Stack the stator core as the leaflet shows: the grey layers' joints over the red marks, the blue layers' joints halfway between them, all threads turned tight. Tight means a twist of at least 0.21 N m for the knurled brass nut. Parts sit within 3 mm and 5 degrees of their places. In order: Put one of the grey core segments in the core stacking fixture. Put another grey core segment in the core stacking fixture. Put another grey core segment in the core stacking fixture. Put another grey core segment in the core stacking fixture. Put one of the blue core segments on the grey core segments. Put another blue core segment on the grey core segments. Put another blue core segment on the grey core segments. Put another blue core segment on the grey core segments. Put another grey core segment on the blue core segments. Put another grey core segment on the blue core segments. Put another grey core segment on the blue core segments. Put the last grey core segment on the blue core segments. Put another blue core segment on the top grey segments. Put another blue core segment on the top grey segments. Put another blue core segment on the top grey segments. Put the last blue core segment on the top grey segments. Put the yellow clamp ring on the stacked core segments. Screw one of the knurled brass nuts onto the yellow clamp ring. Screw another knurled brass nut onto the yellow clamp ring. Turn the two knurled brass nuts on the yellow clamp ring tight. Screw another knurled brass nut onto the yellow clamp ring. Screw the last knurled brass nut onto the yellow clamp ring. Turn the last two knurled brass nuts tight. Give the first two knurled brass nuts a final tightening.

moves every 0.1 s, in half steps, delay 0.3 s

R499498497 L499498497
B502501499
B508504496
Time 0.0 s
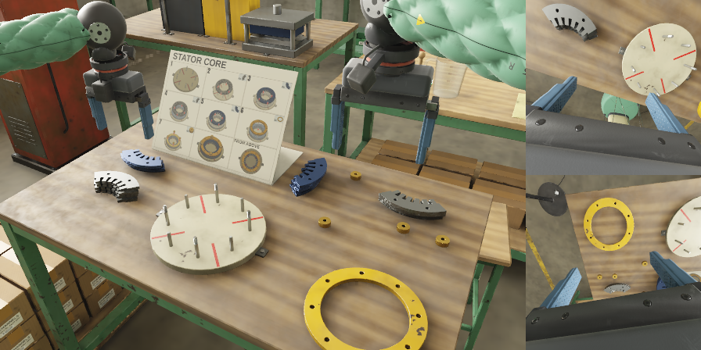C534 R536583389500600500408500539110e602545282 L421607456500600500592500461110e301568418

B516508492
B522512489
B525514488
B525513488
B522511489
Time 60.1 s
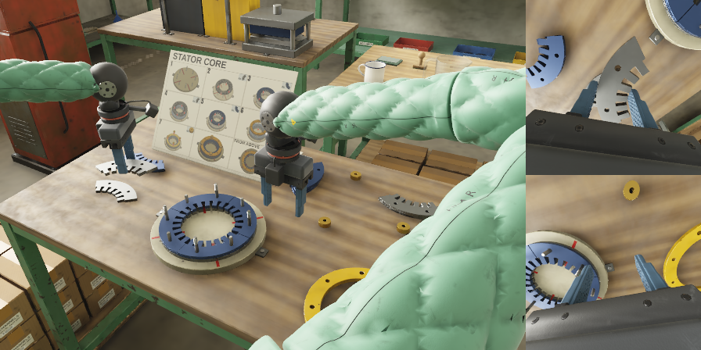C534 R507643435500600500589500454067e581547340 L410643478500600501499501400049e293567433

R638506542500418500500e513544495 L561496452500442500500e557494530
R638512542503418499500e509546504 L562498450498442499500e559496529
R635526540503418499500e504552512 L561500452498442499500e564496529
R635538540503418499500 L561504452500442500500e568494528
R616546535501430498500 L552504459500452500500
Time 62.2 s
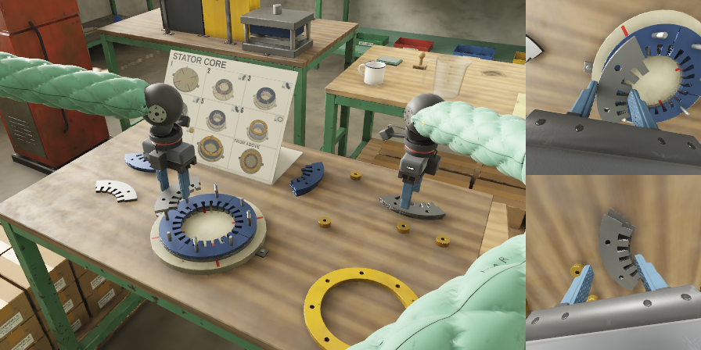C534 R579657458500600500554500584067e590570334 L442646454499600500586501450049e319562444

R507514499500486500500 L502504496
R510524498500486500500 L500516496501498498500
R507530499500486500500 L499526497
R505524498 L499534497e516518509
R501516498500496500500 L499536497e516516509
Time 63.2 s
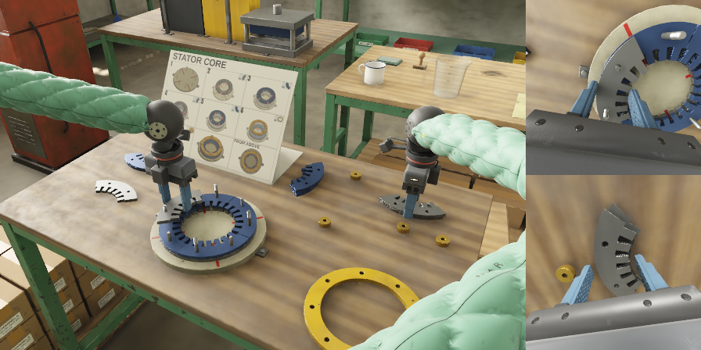C534 R581664458500600500544500590067e590574335 L442655454500600500587500451049e320566445

hold
R499498497500500500473
hold
hold
hold
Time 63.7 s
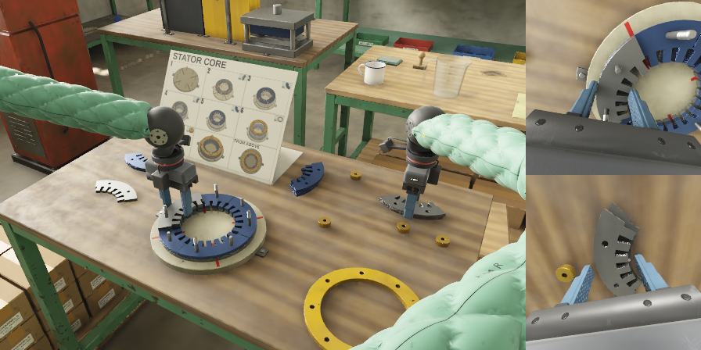C534 R581664458500600500544500590067e590574335 L442658454500600501587500451049e320567446

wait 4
L499498497500500500517
hold
hold
hold
L501498498
hold
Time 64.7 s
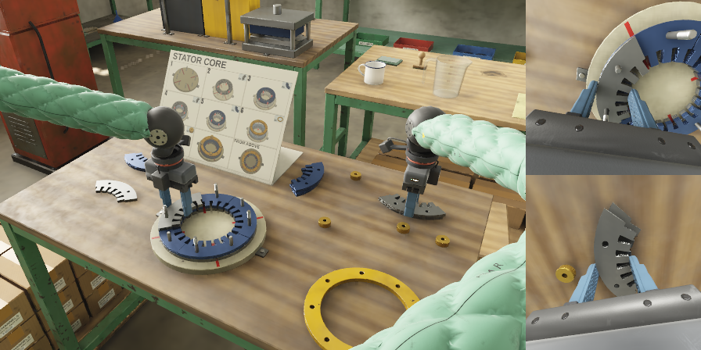C534 R581664458500600500544500590050e590574335 L442658454501600501587500451057e320568446

R501490498 L499490497
R501480498 L499476497
R499454497 L499452497
R497422497 L499428497499500502500e507472499
R497402497 L494426500497502501500e502470496
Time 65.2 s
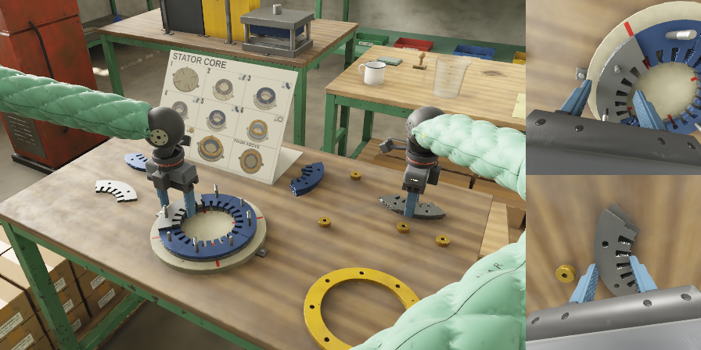C534 R581664458500600500544500590050e590574335 L442658454500600500587500451066e320567446

R494402498 L492448503500508500500e501484498
R481428494 L479478513500518500500
R463464491 L467492523500530500500
R435486484498502499500e489492515 L450498538500544500500
R407494474e489490515 L439498544500556500500
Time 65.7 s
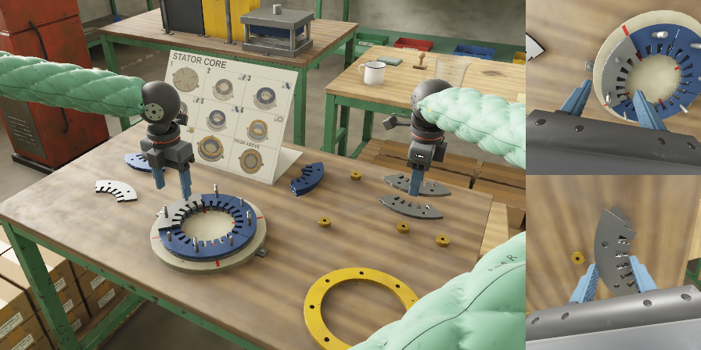C534 R581647458500600500544500590050e590566333 L441644454500600500586500449066e317561444

R379492467e489492515 L430496549500566500500
R363494461500502500500e488494519 L425496551500570500500
R358492461e482492527 L427496552502568501500
R354494461e477490534 L426498554502570501500
R356498462500502500500e475496539 L428504553500570500500
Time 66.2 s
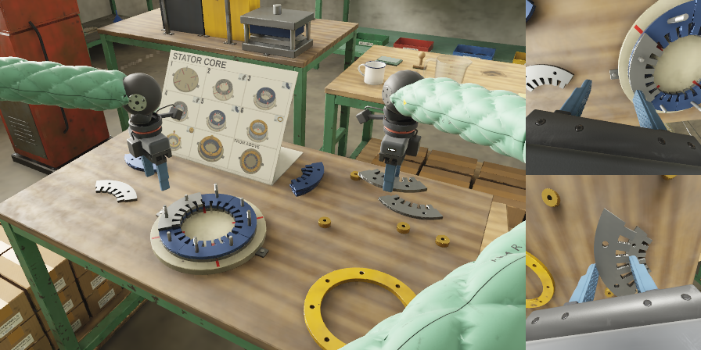C534 R565643454500600499545500589050e590561332 L431643463500600500562500422066e306564439

R356498460e471494544 L428512555500570500500
R353496459499502502500e463490552 L429524551502568501500
R353494459e459492557 L432538550502566501500
R354494459499502502500e456494560 L443544539501556503500
R356498460e449496566 L457542532502544501500
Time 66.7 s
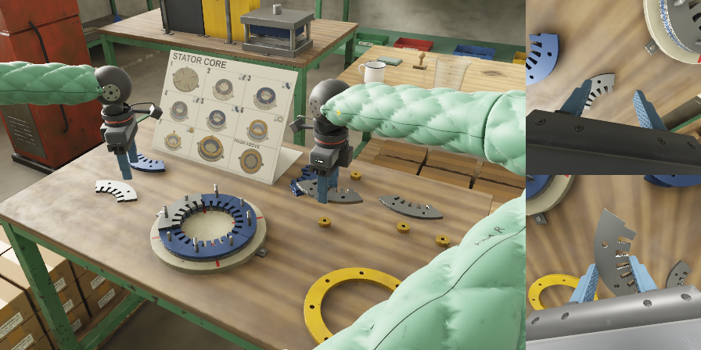C534 R524642444501600500547500588050e586557337 L410645479501600499498499400066e293568433

R358500461502502501500e444498568 L473532519502528501500
R358502461502502501500e435498573 L485518509500516500500
R357504458e430500575 L495506502
R368504463499502502500e426502573
R386504468 L502496496502500501500
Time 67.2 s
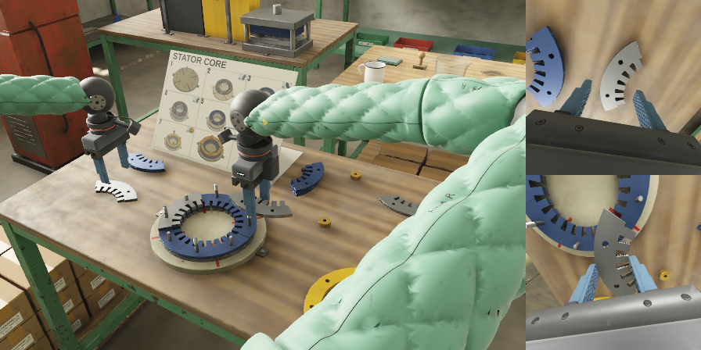C534 R486643434501600500548500587050e575553350 L396655489500600500455500411066e287573429

R411502474500502500500
R443500481
R470498488
R490498494
hold
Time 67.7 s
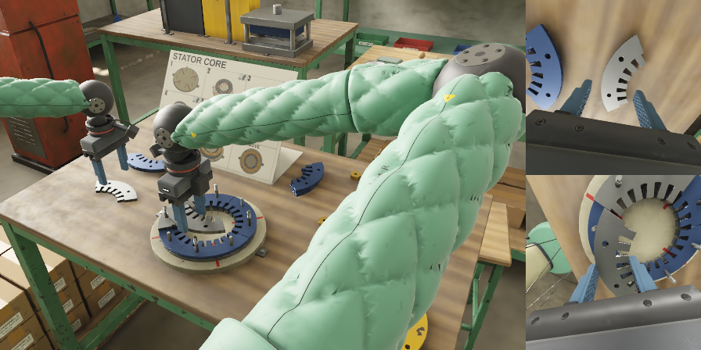C534 R454645426501600500550500587050e559551366 L395657490500600500452500412066e287574429

hold
R501494498
hold
hold
hold
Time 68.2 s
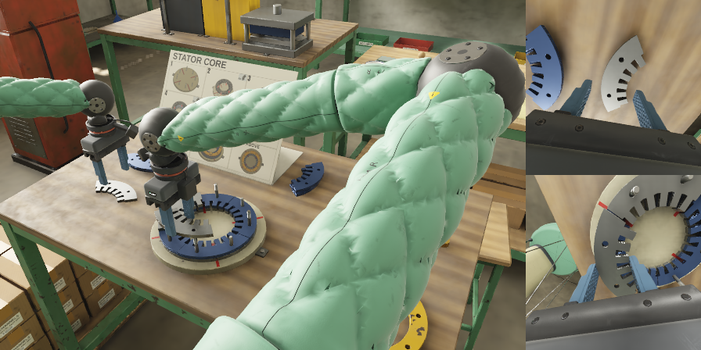C534 R450646425500600500550500587050e556551369 L395657490500600500452500412066e287573429

R503496497
L503496497
hold
R502494496
hold
R502496496
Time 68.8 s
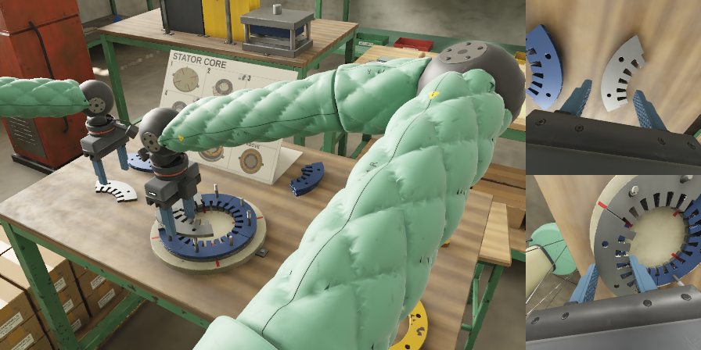C534 R450646425501600500550500587050e556551368 L395657490500600500452500412066e287573429

R500502496 L500506494500504500500
R500512496 L501516492500508500500
R499526497 L502532490500510500500
R501538498502500501500 L504538491500510500500
R501544498 L501534492
R502540496e495532513 L502518496
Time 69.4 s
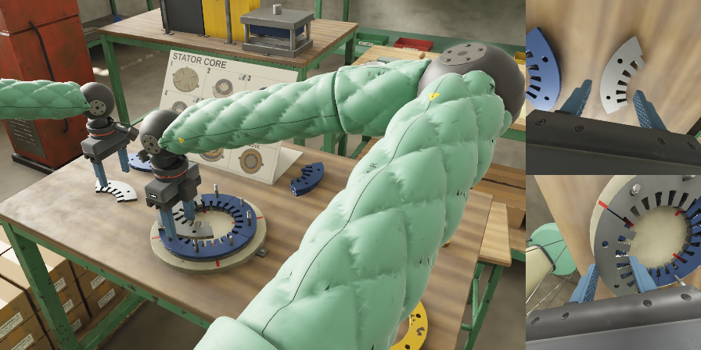C534 R450647424501600499550500587050e556552369 L395659489500600500449500414066e287574429

R502526496e494520510 L502506496
R502512496e494516508 Le513498510
R502502496e495512507
Re495510507
hold
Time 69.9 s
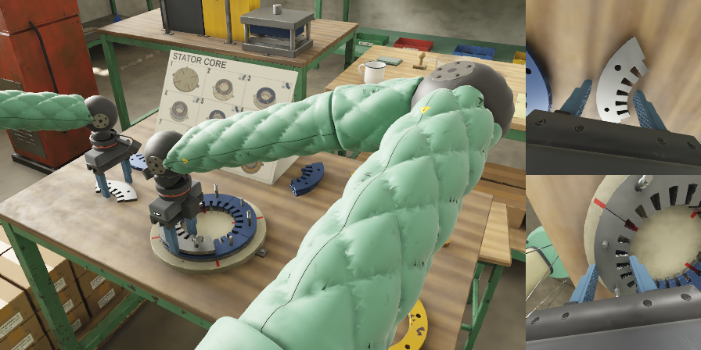C534 R450658425500600500550500587050e556557371 L396666488500600500446500416066e288577430

L501496498500500500473
hold
hold
hold
hold
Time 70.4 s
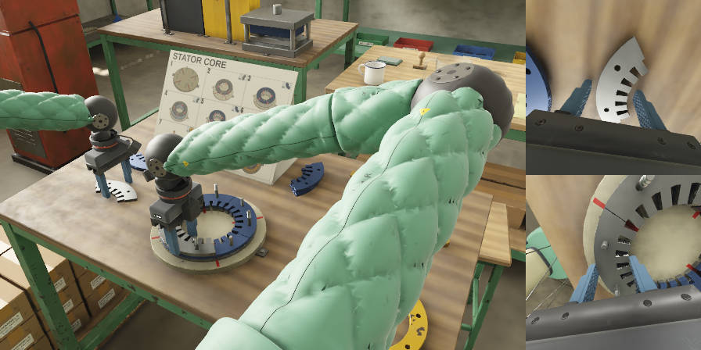C534 R450658425500600501550500587050e556558371 L396666488500600500446500416066e288576430

hold
R502498496500500500517
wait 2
R499498497
R499490497 L501492498
R501476498 L499484497
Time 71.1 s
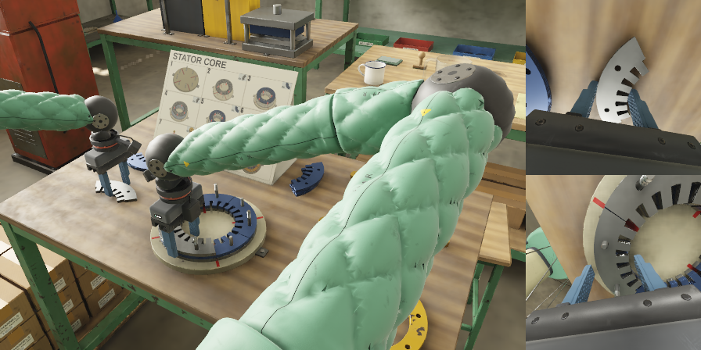C534 R450658424500600501550500587067e556558371 L396666488500600500446500416049e288576430

R501452498 L501458498
R502426496 L502424496
R508426497498504499500e502468490 L502402496e503474499
R517450501498510499500e504482491 L502400496e504472502
R540478508500526500500e518494483 L509420495e513478505
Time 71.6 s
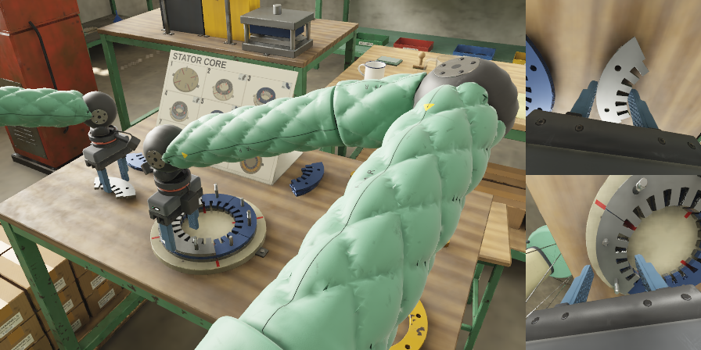C534 R450652425500600500550500587067e556556370 L396661488500600500446500416049e287575430

R571494516500546500500e533502473 L520452493
R604498526500568500500e547504459 L540476486
R628498531500586500500e556502448 L559486479
R645496536500598500500e559504442 L577492471502498501500
R653494537500604500500e554504442 L589492468
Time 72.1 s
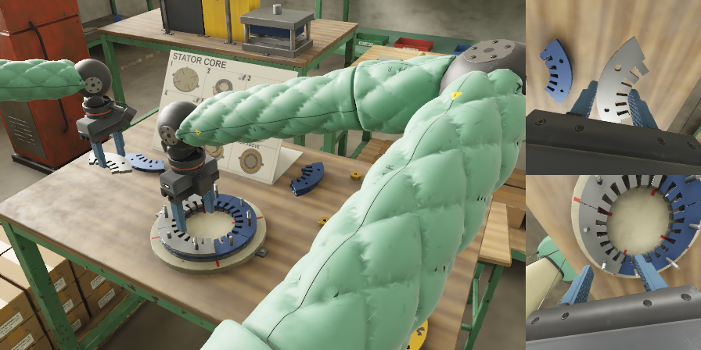C534 R458643426500600500565500576067e561549363 L397644487500600500446500416049e287569429

R656496536500606500500e545506449 L595494464500498500500
R652498537501604498500e538508455 L595496464
R653496539501604498500e534510460 L597496464
R653496539501602498500e526510468 L597496464500498500500
R655498538501604498500e521510474 L600494463
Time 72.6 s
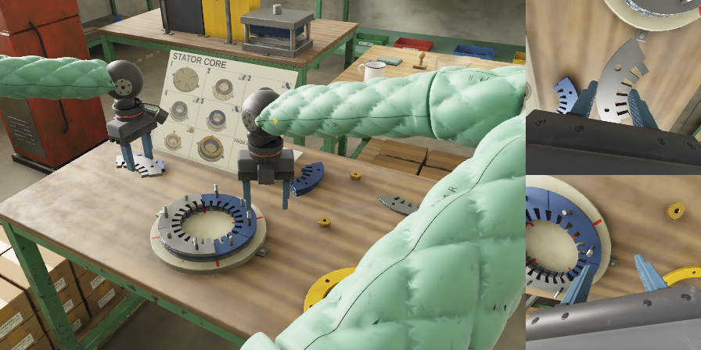C534 R495643436499600499600501500067e576548347 L417642481500600500447500415049e300566436

R653500537501604498500e515514485 L600494463500498500500
R652504537501604498500e509516493 L597496464501498498500
R652514537501604498500e505524504 L597500464501498498500
R649526538501602498500e500534515 L594502465
R645540536500598500500e496542526 L592502466500498500500
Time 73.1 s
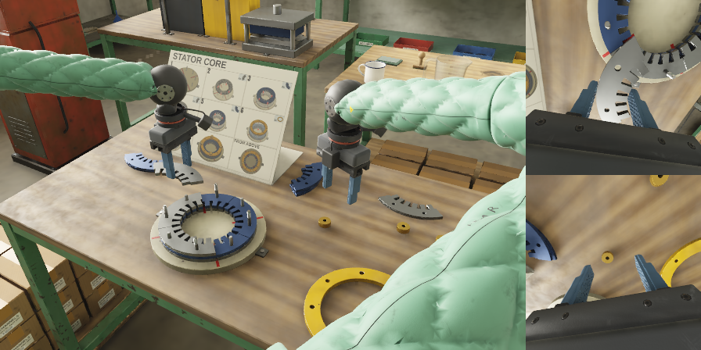C534 R538644447499600500551500414067e584549336 L445643471499600500448500414049e321563445

R620544530501582498500 L577506471
R595540522501564498500 L560504475
R561530514501542498500 L537502483
R530514506501524498500 L518496492
R508504501501510498500 L504496495
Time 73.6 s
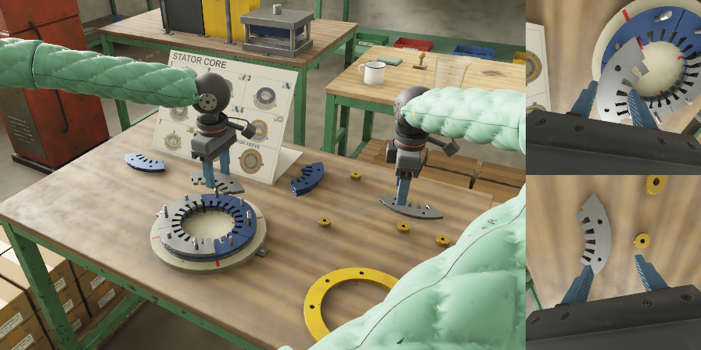C534 R574653457499600500470499405067e586554336 L468645463499600500450500414049e342563451

hold
hold
hold
hold
R498496499
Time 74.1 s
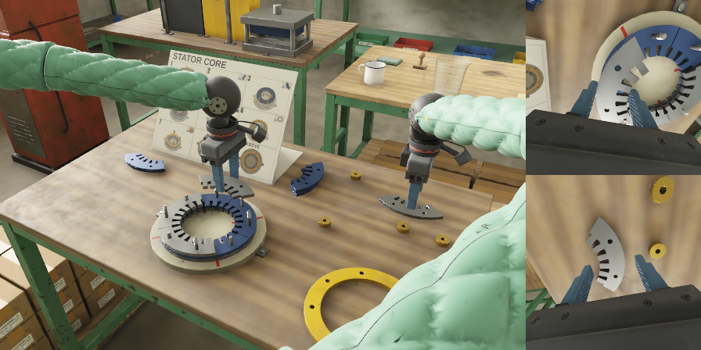C534 R581657458500600500455500411067e586558337 L472646462500600500450500414049e348563452

L498494499
R494494500 L496494498
hold
L496496498
R498496499
hold
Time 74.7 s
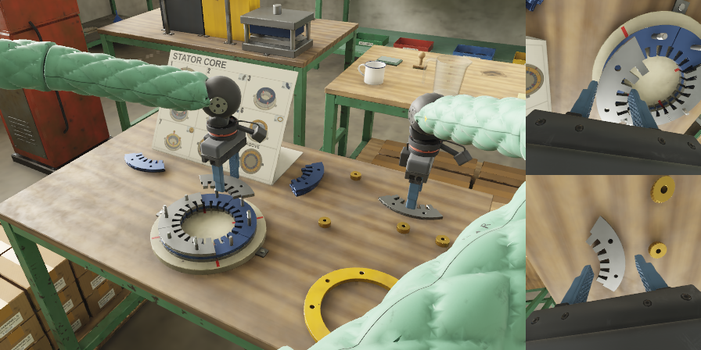C534 R581657458500600500456500410067e586557337 L472646462500600500450500414049e348564452

hold
R497504501500504500500 L498498499500498500500
R497514503500510500500 L498502499
R496530505501512498500 L498514499
R495540507501512498500 L498524499e516518504
R496536505500508500500 L498532499e517522505
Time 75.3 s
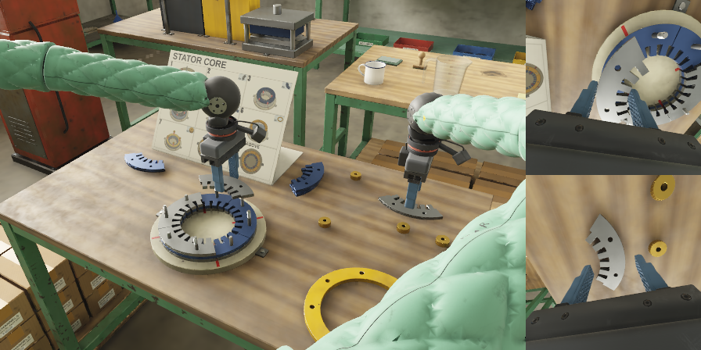C534 R580657459500600500455500411067e586558338 L471646462500600500450500413049e347564452

R497522501 L498534499e519528506
R499506497 L496532498e513528505
L496528498e516522504
L498518499
L498508499
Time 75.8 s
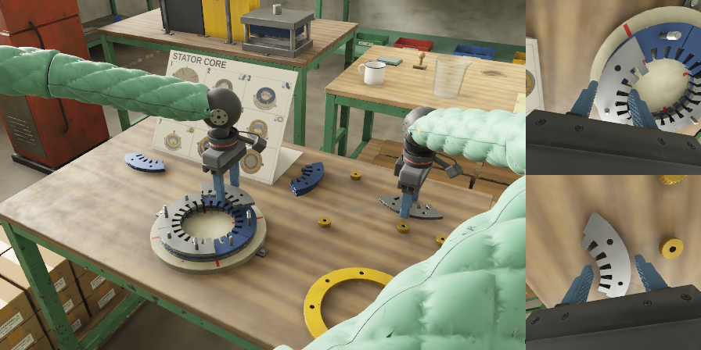C534 R580666460500600500448500415067e584562341 L472653462500600500450500413049e349567452

hold
hold
R498498499500500500473
hold
hold
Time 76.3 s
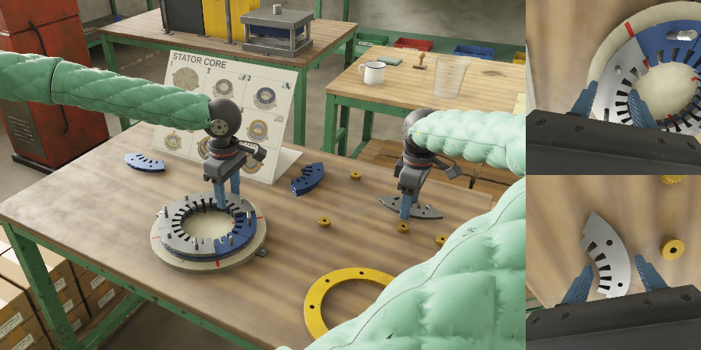C534 R580666460500600500448500415067e584562341 L471658462500600500450500413049e349569452

hold
hold
hold
L496500498500500500517
hold
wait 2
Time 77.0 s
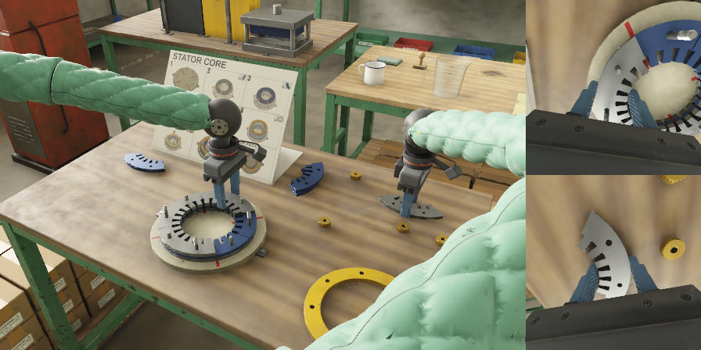C534 R580666460500600500448500415050e584563341 L471658462500600500450500413049e349569452

R499492497 L499490497
R499484497 L499478497
R499464497 L498458499502500501500
R496432498 L498432499
R496404498e490468504 L496422498501496498500e502474496
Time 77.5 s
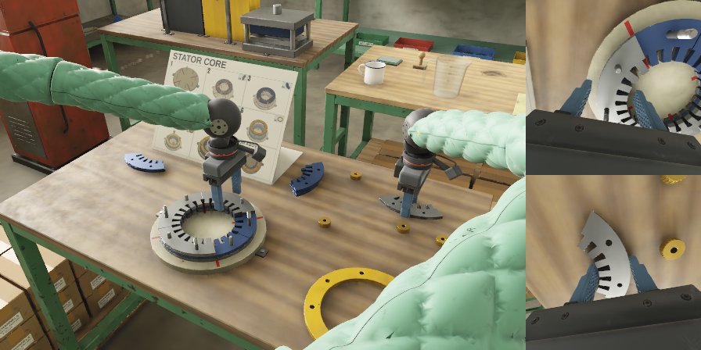C534 R580666460500600500448500415050e584563341 L471658462500600500450500413066e349569452

R495398496e490466504 L490444502501490498500e502480496
R491412496501498498500e489474506 L480472511500478500500
R478444495500490500500e489490511 L465492527500456500500
R458470491500480500500 L450498542500434500500
R430486482500470500500 L434500551500414500500e459508494
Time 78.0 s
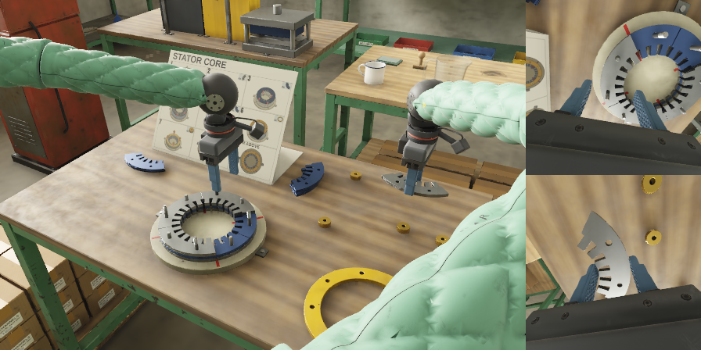C534 R580650460500600500448500415050e585554338 L471644462500600500453501412066e346562451

R406490472500460500500 L425496556500402500500e460502492
R383494465500448500500 L419494560500394500500e456502491
R374494463500444500500 L419494560500394500500e456508491
R370494464500442500500 L419498560500394500500e463506491
R368496463500440500500 L418500562500390500500e463504489
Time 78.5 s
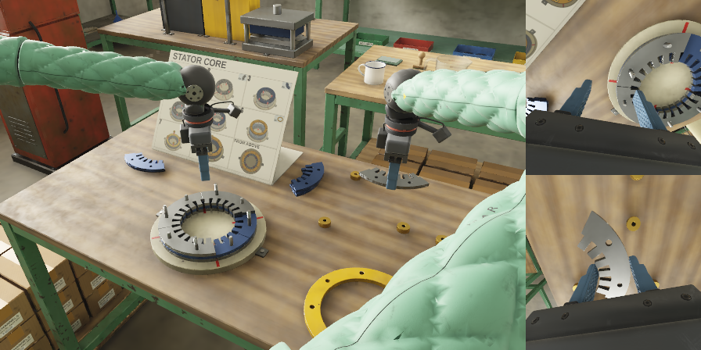C534 R563643456500600500471501404050e585548335 L455643475500600500523500403066e335561449

R369496461500440500500 L420498562500392500500e467508491
R371496462499440502500 L420496562500392500500e469510491
R369496461499442502500 L421498560500392500500e473506491
R369498461499440502500 L421502560502392501500e477510493
R371500462500440500500 L421510560502392501500e481512494
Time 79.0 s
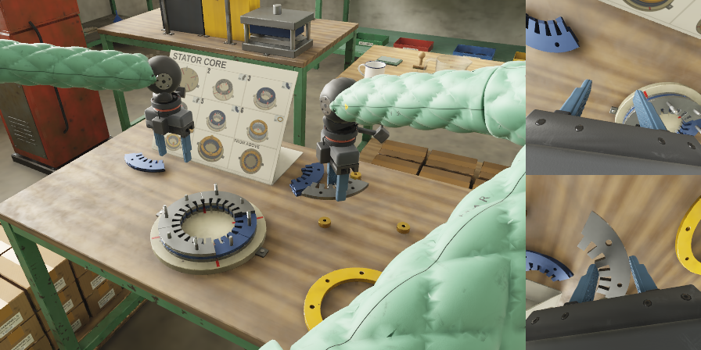C534 R533642447501600501519501402050e582545337 L437643490500600500590500456066e320561445

R377502462500444500500 L424522557500394500500e489518500
R382506462499446502500 L427536556500398500500e493524501
R395504467499452502500 L437542548500412500500e500524504
R417506475500462500500 L450542538501430503500
R441502480502472501500 L465532527502450501500
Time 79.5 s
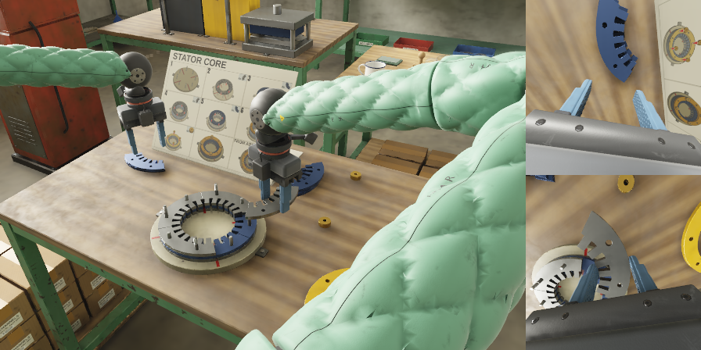C534 R496643437500600500570500428050e575543346 L414647508500600499582500557066e310562441

R469500487499484502500 L482518512502472501500
R486498492 L492506503500486500500
R497496497500498500500
hold
hold
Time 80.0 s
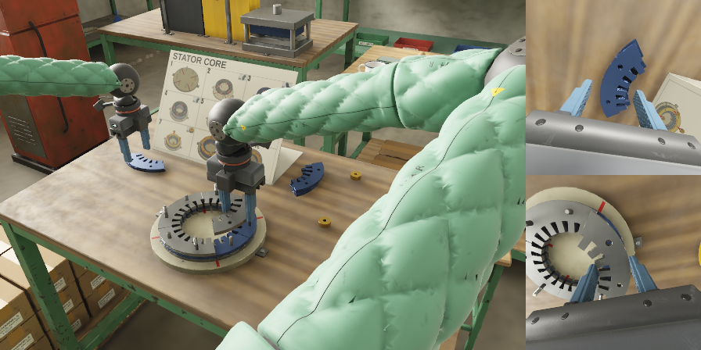C534 R479645433499600500586500449050e569544354 L404657516500600499546501589066e307566440

hold
hold
R502496496
R504496495 L504494495
R504496495
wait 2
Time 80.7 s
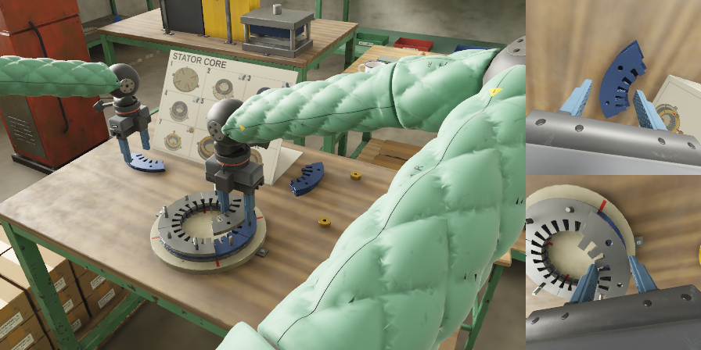C534 R479645433500600500587500450050e568544354 L404657516500600499545501589066e307566440

R501496498 L501498498
R502502496 L503504499502506501500
R502512496 L505512498502510501500
R500528496 L508524497502512501500
R499538497 L507530499500512500500
R501544498 L504526500
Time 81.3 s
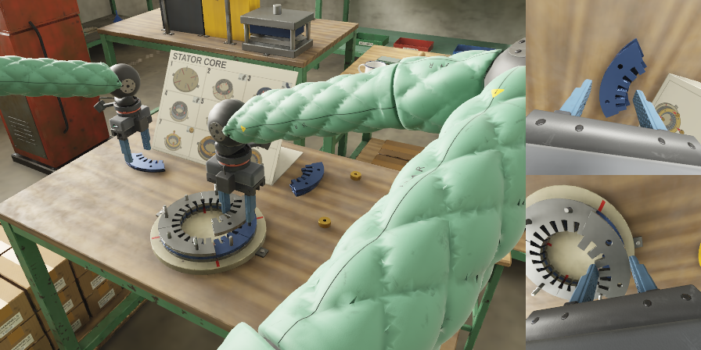C534 R479646432500600500587500450050e569544354 L404657516500600499546501589066e308567440

R501540498 L501514498503502499500e521508511
R502526496 L501502498e517502507
R502510496503500499500e490512513 L502496496e518506509
R502502496e491506511
hold
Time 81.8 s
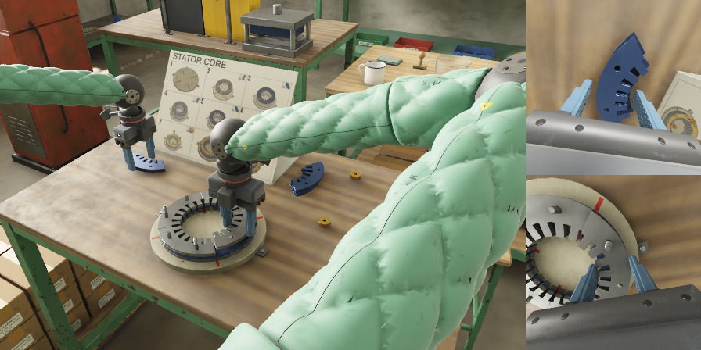C534 R479657432499600500586500450050e568550357 L406664516500600500553500585066e309569442

hold
L501496498499500502473
L501496498
L501496498500500500500
hold
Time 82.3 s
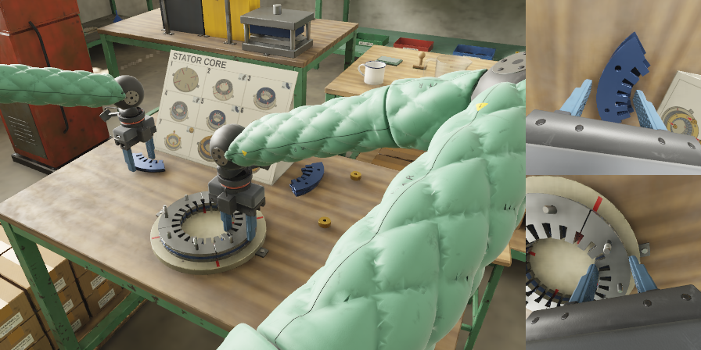C534 R479658432500600501586500450050e568550357 L406664516500600501553499585066e309569442

hold
hold
hold
hold
R501496498
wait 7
R502498496500500500517
hold
hold
hold
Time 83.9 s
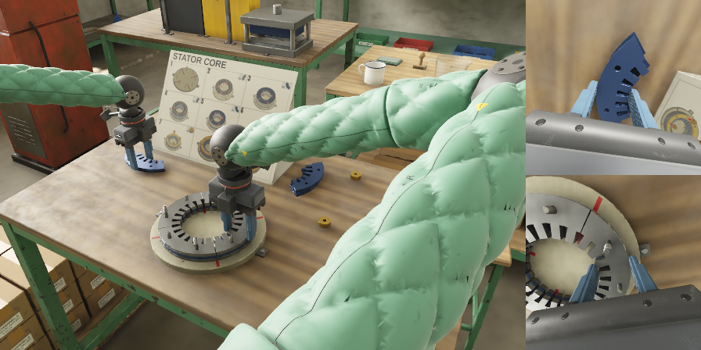C534 R479658432500600501586500450050e568550358 L406664516500600500553500585049e310569442

R499494497 L502494496
R499482497 L502486496
R502464496498500499500 L499468497
R502438496 L499434497
R501422498 L502406496e505472498
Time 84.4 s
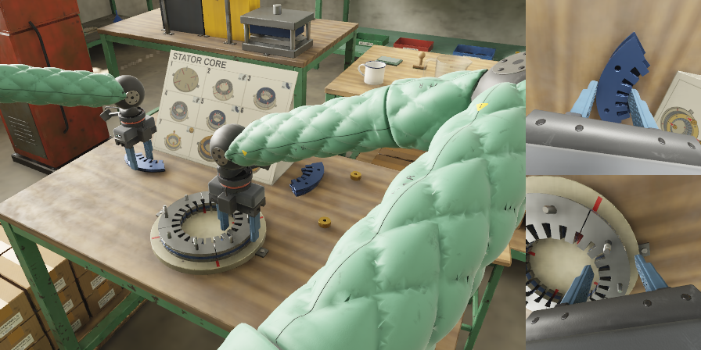C534 R479658432500600501586500450067e568550357 L406664516500600500553500585049e310569442

R506438502 L504398495500502500500e511470500
R514466512 L508416490500508500500e516480504
R529490534 L518450482500522500500e517494507
R541496554499498502500 L530478469500540500500e520496508
R555500570 L549494449500564500500e527502513
